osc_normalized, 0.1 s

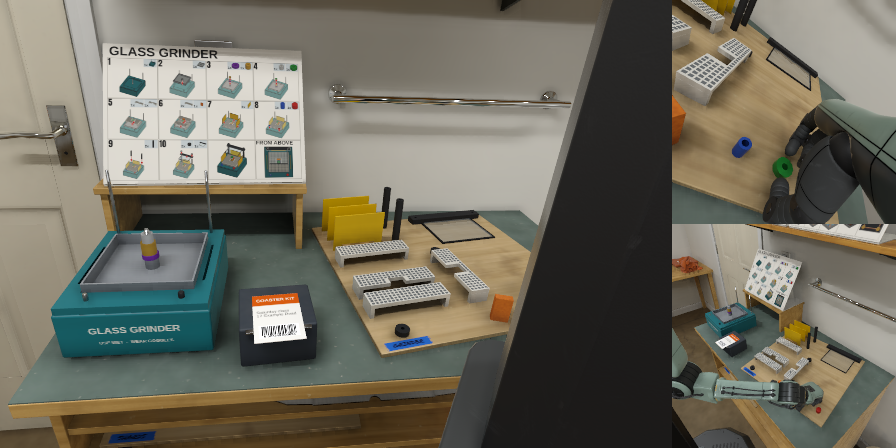R 541 25 14, 5 3 -100, 83 56 6, 20, tips 22 29 129, 23 84 131, 8 52 90, -13 48 79. Base. Camera -291 122 509, 81 38 -44, 44 -90 5

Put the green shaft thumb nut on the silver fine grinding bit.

[0.002, 0.000, -0.003, 0.000, 0.000, 0.000, 0.77, 0.000, 0.009, 0.000, 0.000, -0.010, 0.000, 0.000, 0.000, 0.000, 0.000, 0.000, 0.000, 0.000, 0.000, 0.000]
